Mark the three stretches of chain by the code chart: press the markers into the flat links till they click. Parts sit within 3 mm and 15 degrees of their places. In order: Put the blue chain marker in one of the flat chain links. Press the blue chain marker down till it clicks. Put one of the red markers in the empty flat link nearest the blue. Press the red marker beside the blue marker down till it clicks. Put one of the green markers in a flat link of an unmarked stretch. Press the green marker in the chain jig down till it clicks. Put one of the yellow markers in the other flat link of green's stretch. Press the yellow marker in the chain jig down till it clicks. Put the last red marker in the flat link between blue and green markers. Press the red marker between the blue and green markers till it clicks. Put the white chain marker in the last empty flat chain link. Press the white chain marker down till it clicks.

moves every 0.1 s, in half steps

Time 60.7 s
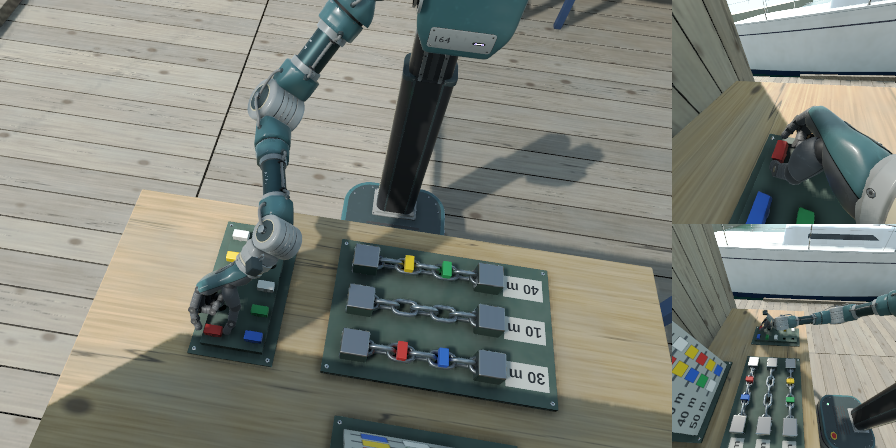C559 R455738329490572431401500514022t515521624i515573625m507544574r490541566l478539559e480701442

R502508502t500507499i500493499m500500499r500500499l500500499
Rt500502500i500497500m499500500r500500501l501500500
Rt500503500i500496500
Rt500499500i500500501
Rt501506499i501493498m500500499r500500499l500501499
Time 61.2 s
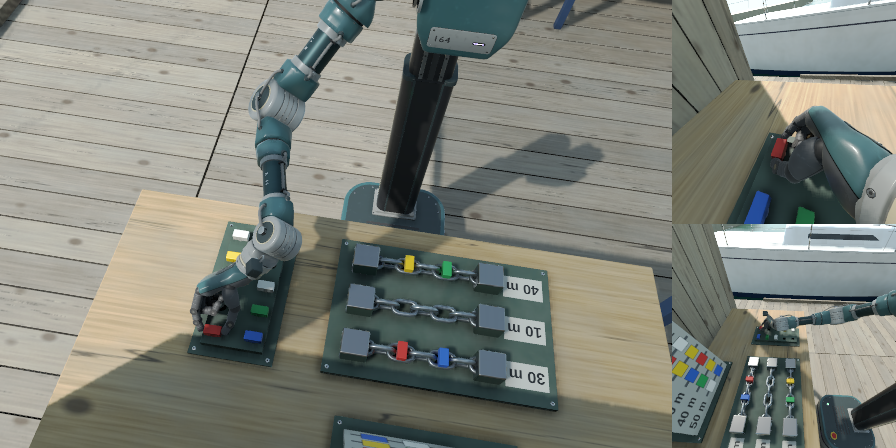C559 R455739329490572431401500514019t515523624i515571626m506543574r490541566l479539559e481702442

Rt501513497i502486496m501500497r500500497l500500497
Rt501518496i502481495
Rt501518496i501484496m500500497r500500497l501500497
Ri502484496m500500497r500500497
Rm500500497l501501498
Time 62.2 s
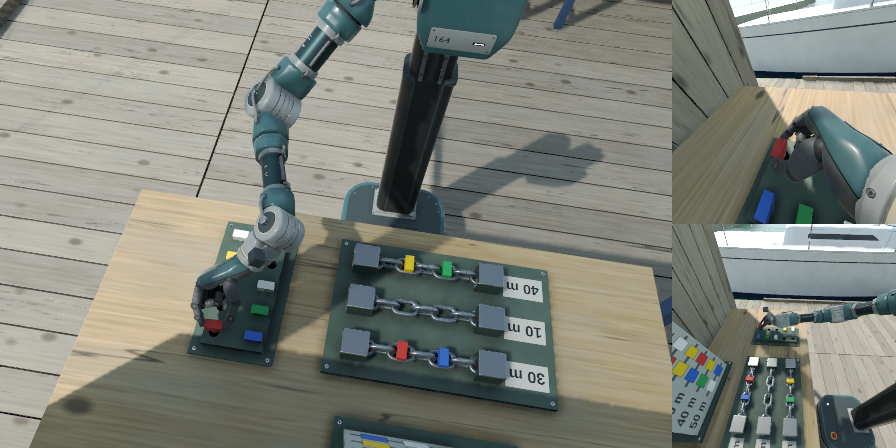C559 R458729329492570429401500511016t515525624i516568625m507544565r491540558l479540553e479700443

R570444510484472502500e475498537
R600458511484458500500e477504545
R618474512484452500500m500501499r500501499l500501499e481504545
R624484512484448498500e485504540
R628492510490448498500e487500528
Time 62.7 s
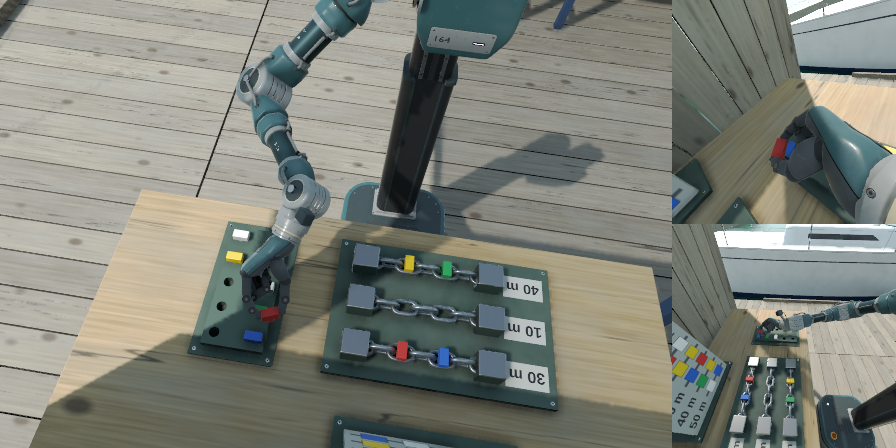C559 R487721332523559423404500471017t515525624i516568625m506544563r490542557l478541551e473701454

R628494510496448500500t502517495r500501499l500501500e488492514
R628496510500446500500
R628498508500446500500
R628498508502448500500
R628498508502448500500e497482470
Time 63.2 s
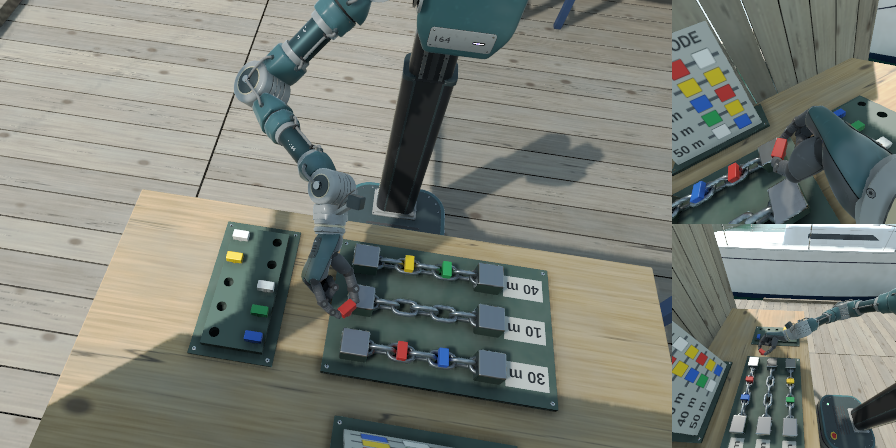C559 R522721336556560443428500430016t515525624i516568625m506544563r490543556l478542551e472700453

R628500506502448502500e499478458
R630504506502448506500e508478448
R632508506504448508500
R628510506506450510500
R616514505506454510500
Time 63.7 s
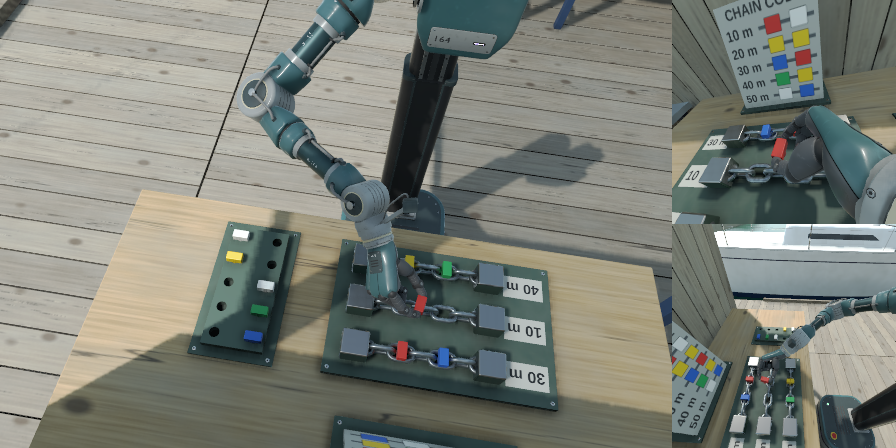C559 R557723339572565475468500405016t515525624i516568625m506544563r490543556l478542551e476695439

R598520505504462512500
R566522504504474514500
R538518503504484512500e513480466
R514508502502492508500
Rt503517496
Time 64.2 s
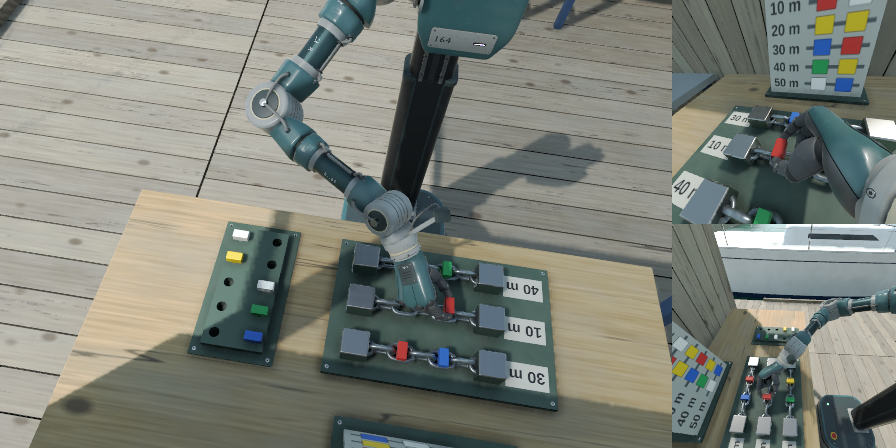C559 R569728340569572490486500401016t515525624i516568625m506544563r490543556l478542551e481690428

R502500502
hold
hold
hold
R502506502
R502512502
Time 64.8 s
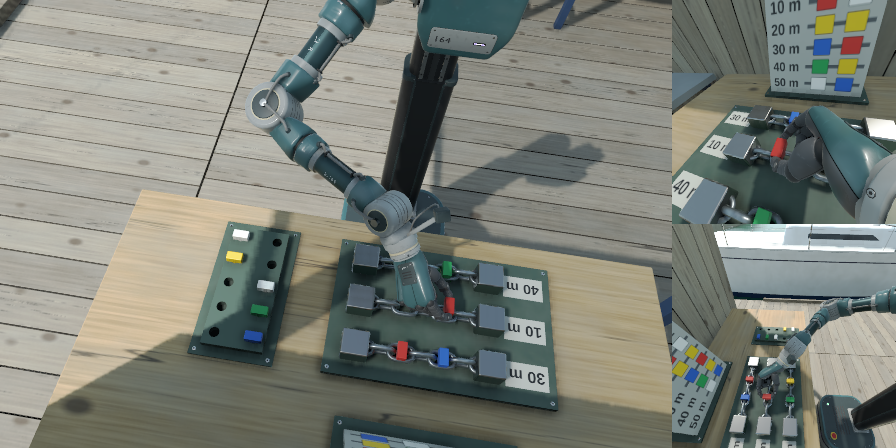C559 R569728340568572490485500401016t516525624i516568625m506544563r490543556l478542551e481690428

R502518502
R502520502
R502518504
R500516502
R500514502
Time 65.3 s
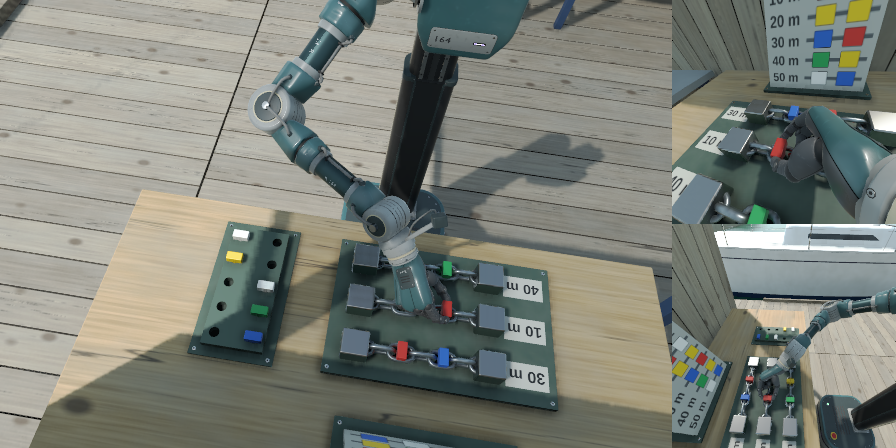C559 R569733340569572490485500401016t516525624i516568625m506544563r490543556l478542551e482693429

R502510502
R504504502
hold
R502500502
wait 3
R502502502
hold
hold
R502502502t500513497i501488497
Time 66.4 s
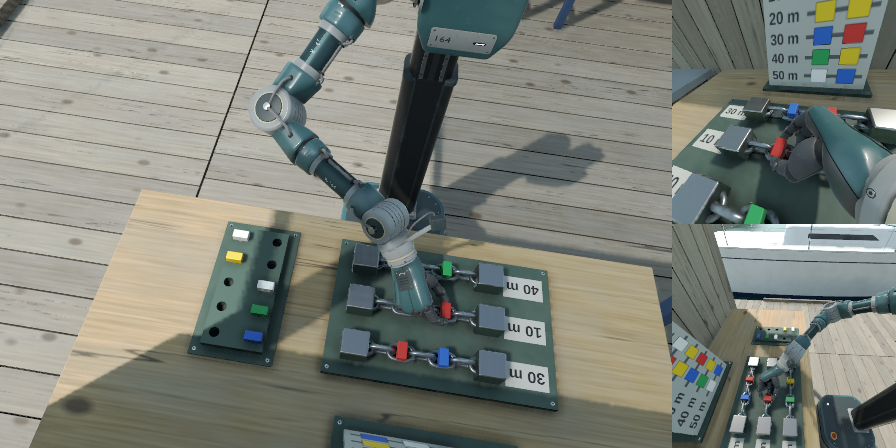C559 R569735340569572490485500401017t517525624i516568625m506544563r490543556l478542551e483693430

R502504502t500504499i500496499
Rt500499500i500501500
Rt500499500i500501500
R502500502t499498500i500502500
R504494502t499498500i500502500
R504482504t499494500i500505500m500500502r500499501l500499501
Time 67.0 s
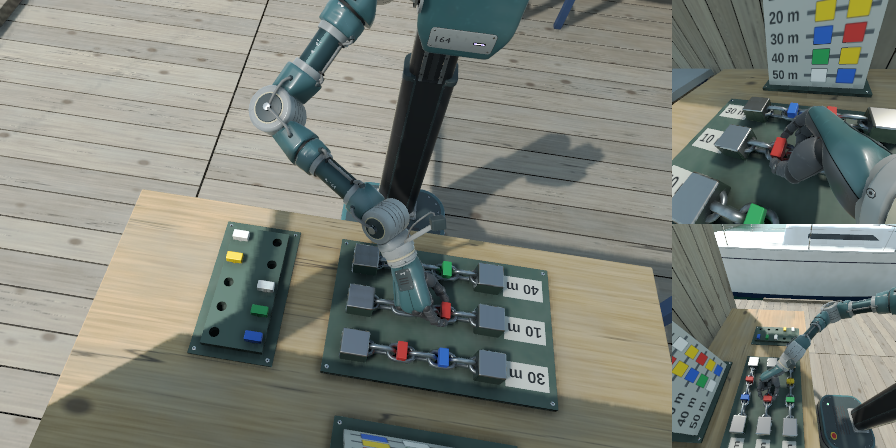C559 R569735340568572490485500401021t516522624i516572625m506544563r490543556l478542551e483693430

R504472510i500505500m500499506r500499504l500500503
R505474520t499496500i499504500m500498507l500499504
R507482528m500499507r500499507l501497504
R509494530m500500505r500499505l501498505
R507504526m500501504r500499505
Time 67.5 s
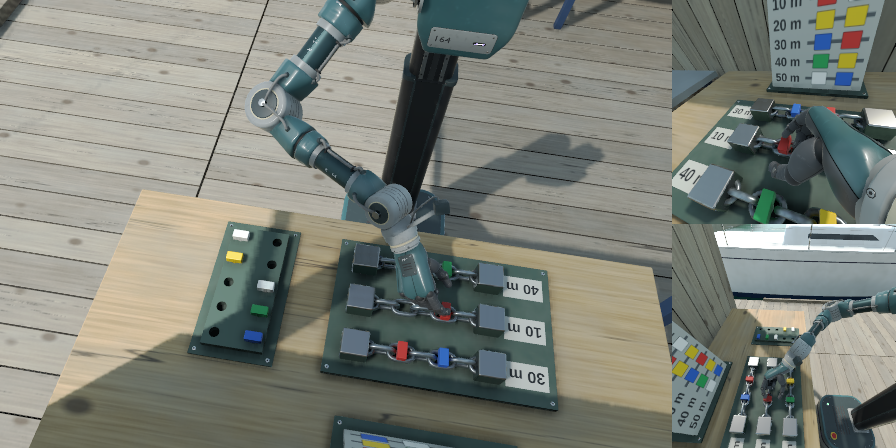C559 R570730346568572490485500401028t516517624i515576625m506543573r490541564l479539557e480693432

R505514518r500500502
R504518508r500500502l500500502
R504526504r500500501
R504532504
R504538504
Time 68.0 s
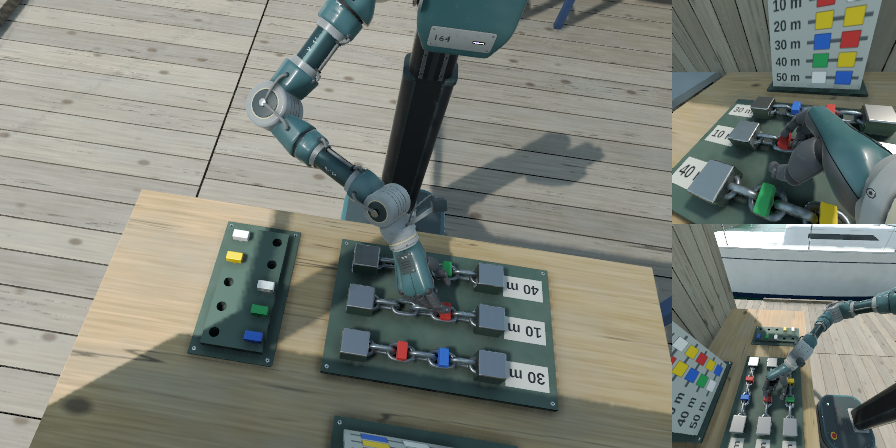C559 R570732347569571487485497401028t515517624i517576625m506544574r490540566l478539560e481696434

R504544504
hold
Ri496502501
Ri495502501
Ri494503501
Ri494503501
hold
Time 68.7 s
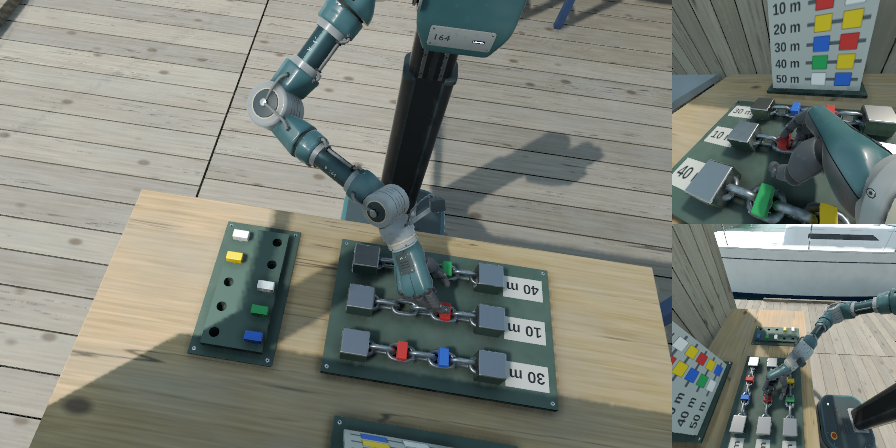C559 R570732346569571486485495401027t515517624i517575625m506544574r490540566l478539560e481697435

R506538506i494503501e500496494
R506520506i494504501e496488492
R504498506512502502500i494504500e492484492
R490478506508508494500i494503500
R468458507504516488500
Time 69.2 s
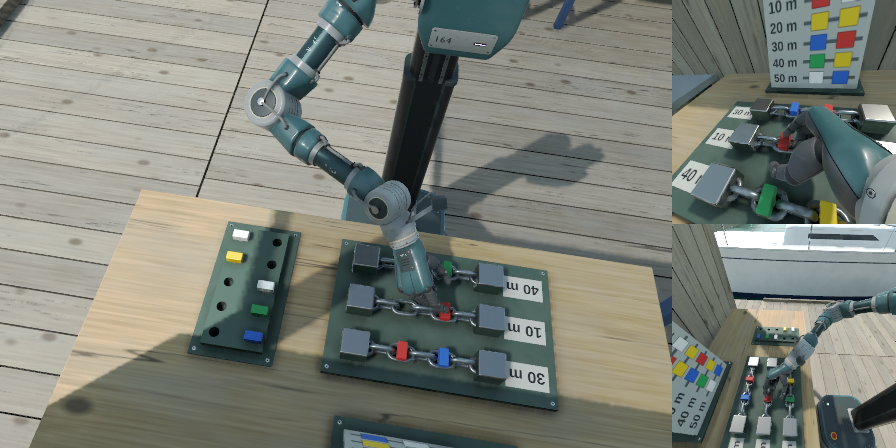C559 R569729347571569486481499402030t515517624i513580626m507544574r490540566l478539560e479695435

R436452514498530486500i500499499
R411464519496544488500i502497499
R399480519494552490500
R398488515494554490500e484524574
R396496515496554494500e488516564
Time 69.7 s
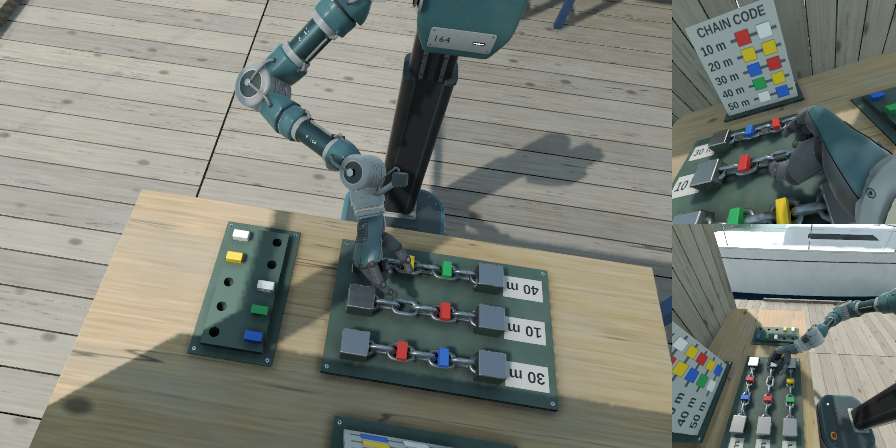C559 R543721349564561454442500419029t515517624i515577625m507544574r490540566l478539560e473700453

R392496515498556498500e492514554
R391498517500558500500e499514544
R394500515500558500500e503514534
R396502513500556500500e507514524
R398504513502556502500e508512514
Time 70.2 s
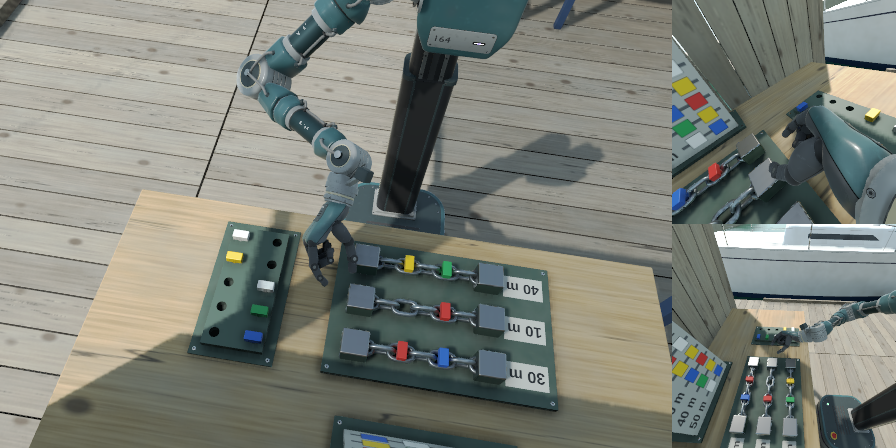C559 R512721352534561428409500458029t515517624i515577625m506544574r490540566l478539560e472703464

R402504511514552504500
R410504507526548505500
R414506505532546505500
R418512506534546503500e511494450
R430524504532540503500
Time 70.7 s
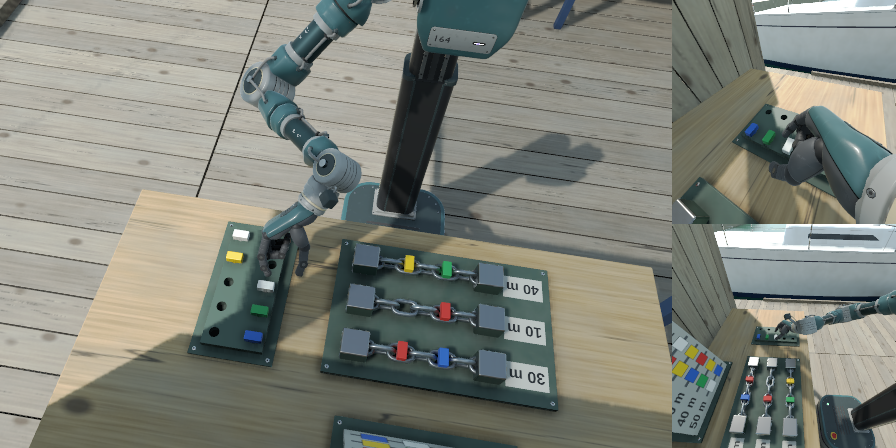C559 R487724354501578437400501500029t515517624i515577625m506544574r490540566l478539560e474704457

R444534502528532503500
R464538503520522501500
R482532501512512500500
R494518502506506500500
hold
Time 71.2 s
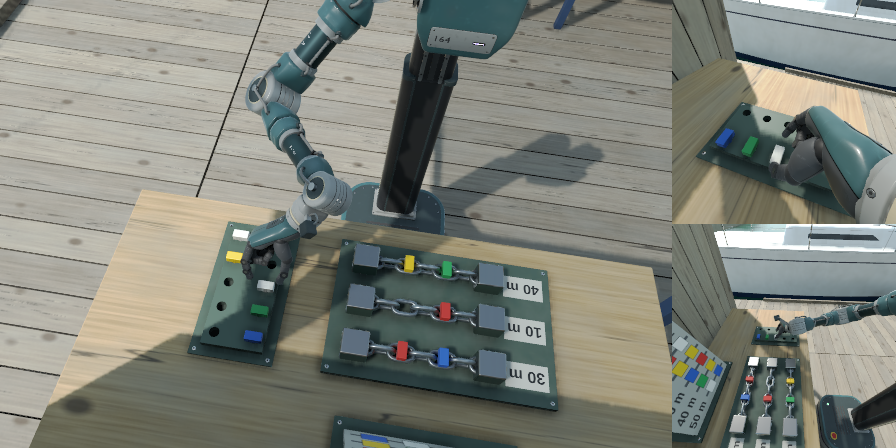C559 R479732354492586449401500515029t515517624i515577625m506544574r490540566l478539560e478704451

hold
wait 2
R502510500
R502522498
R502526500
R502520500t499502500i500497500
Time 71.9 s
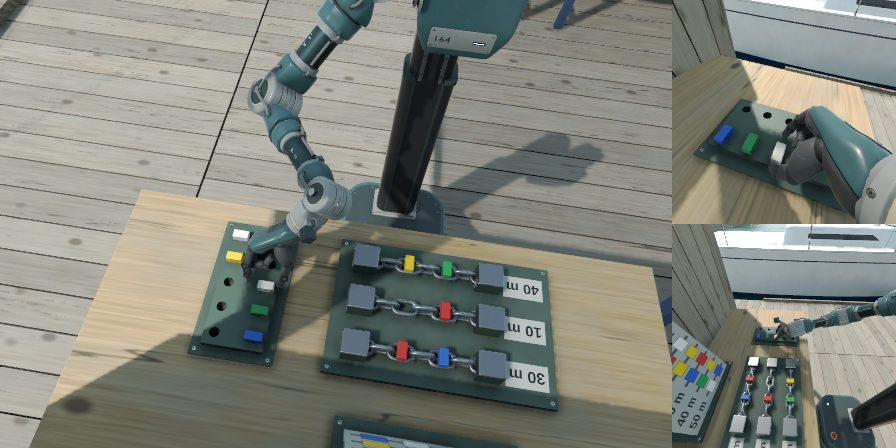C559 R479736354492586449401500515029t515517624i515577625m506544574r490540566l478539560e479705452

R502516502t499507500i500491500
R502514502t500501500i500498500
R502508502t501507499i501493499m500500499r500500499l501500499
Rt500502500i500496500m499500500r499500500l501500500
Rt500503500r499500500
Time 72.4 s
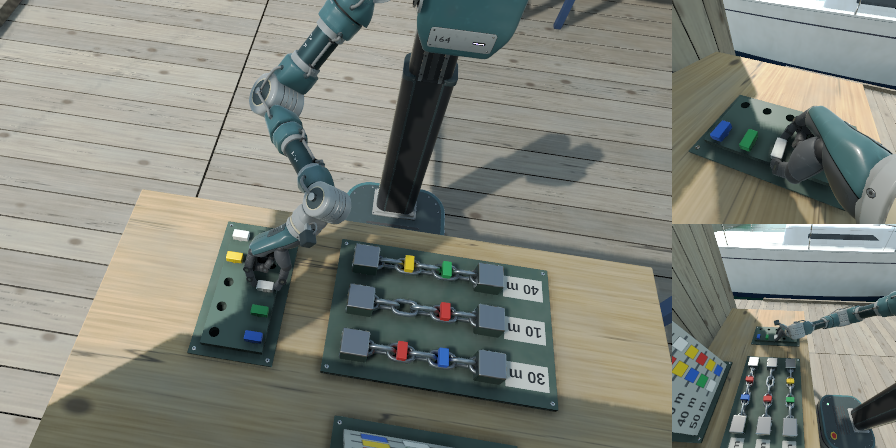C559 R479739354492586449401500515019t515523624i515570625m506544574r490540566l479539559e480706452

Rt500500501i500499500m500500501
Rt501507499i501492498m500500499r500500498l500500499
Rt501514497i502486496m500500497r501500497l500500497
Rt501517495i502484495l501500497
Rt501518495i502483495m500500497r500500497
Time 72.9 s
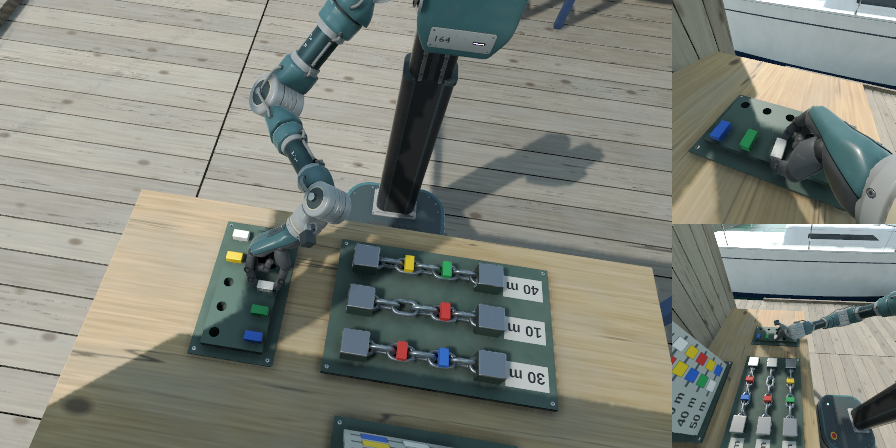C559 R479739354492586449401500515016t515524624i516568625m506543571r490540563l479539557e480706452

Rm500500497r500500497l501501498
Rm500500497l500500498
Rm500500497r500500497l500500498
Rm500500497l500500498
Rm500500497r500501497l500501498
R502498500
Rm500501497r500501498l500501498
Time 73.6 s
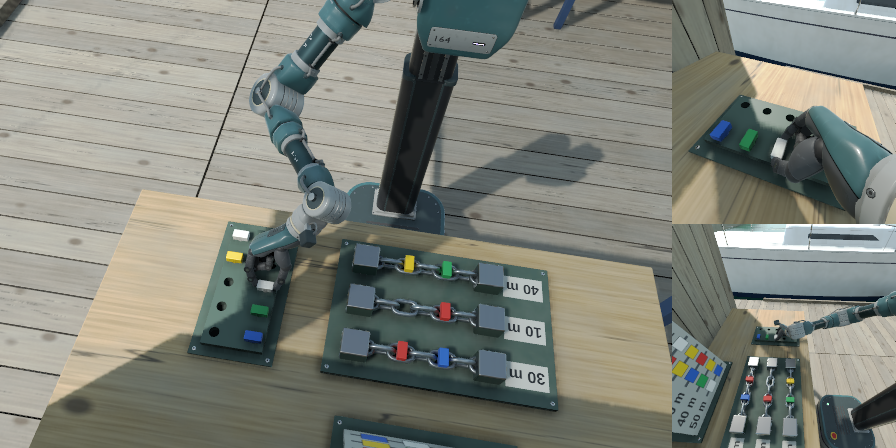C559 R479739354492586449401500515016t515524624i515568625m506544565r490541558l479540553e480706452

hold
Rr499501498
hold
R504486502
R504468502e490488494
R508450502494496502500e484484500
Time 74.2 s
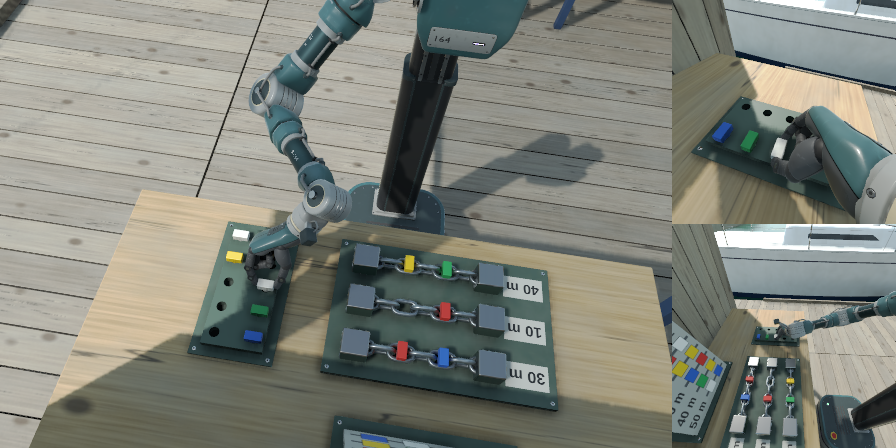C559 R479736354492586449401500515017t515524624i515568625m506545563r490542556l478541551e479705452

R516440500484490502500e480488513
R530444501474480501500e477494529
R546454497468468501500e475494543
R560468496466458499500e474492551
R566480494466454497500e474490553
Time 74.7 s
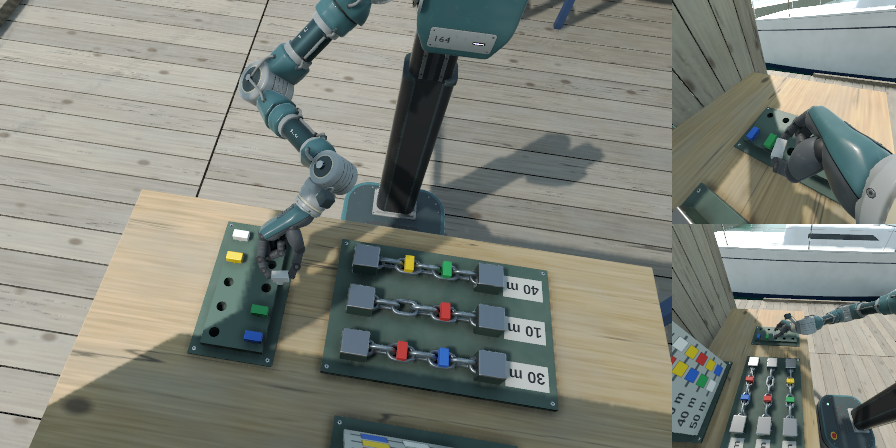C559 R489723352506572430400501492017t515524624i515568625m506545563r490542556l478541551e473703460

R570490492472450495500e477488545
R576494488482446495500e477482527
R585496485492444498500e480478507
R591498483498442500500e482476489
R593500481500442500500e485474480
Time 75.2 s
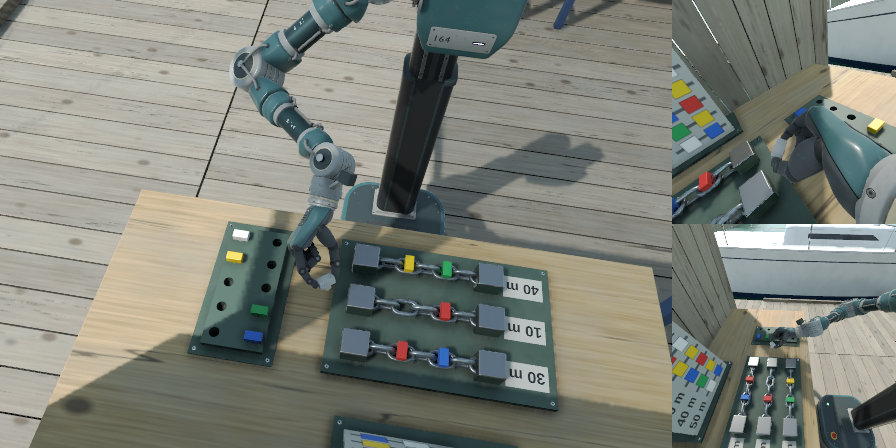C559 R511721349543561434416500446017t515524624i515568625m506545563r490542556l478541551e468699464

R593500481500442500500e487472468
R589500481502442504500e487468454
R583502480508446514500e490462440
R579502482511450522500e498458426
R579504482513452528500e508458418
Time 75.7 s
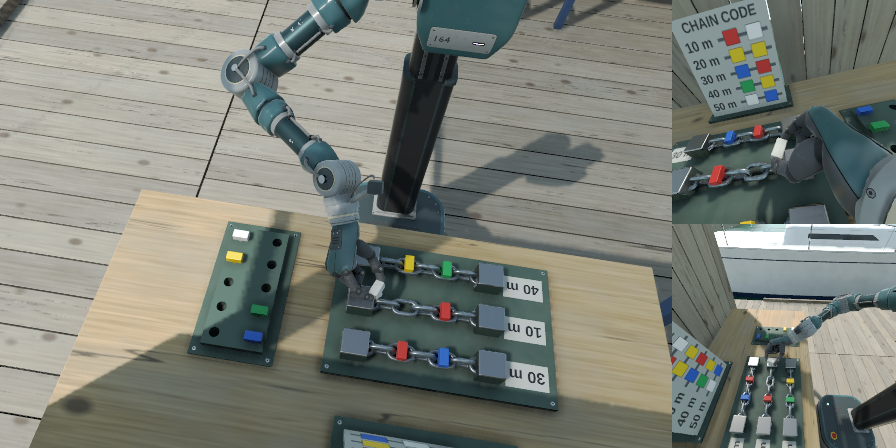C559 R535722345564569465453499412017t515524624i515568625m506545563r490542556l478541551e466691451

R573508484513456530500
R564514486513460528500
R550518492509470524500
R532518497505480518500
R516512500504488512500
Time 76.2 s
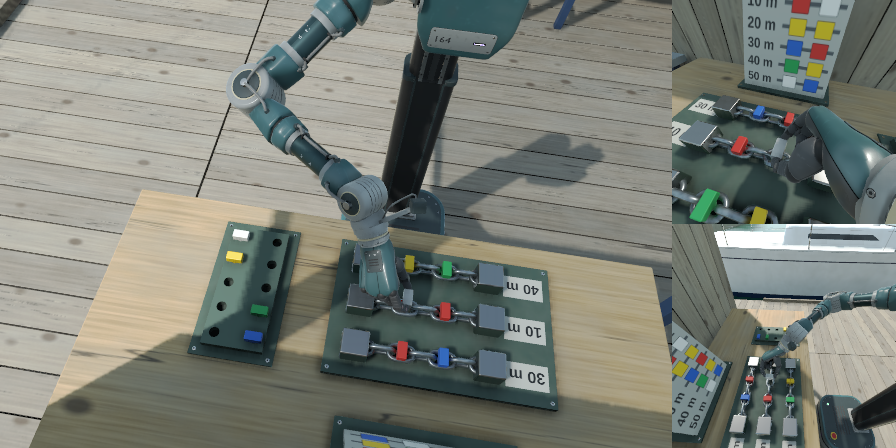C559 R549727343553585491483500401017t515524624i515568625m506545563r490542556l478541551e472685434

R506506500
hold
hold
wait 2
R502504502
R500512502
